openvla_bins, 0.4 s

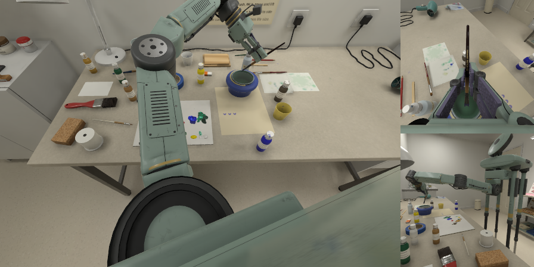R 230 -302 606, 70 62 35, -42 76 -50, 8. Base. Head -20 57. Camera 535, 0 -54 -84

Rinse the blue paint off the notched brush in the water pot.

127 130 130 128 128 128 0 128 128 128 128 128
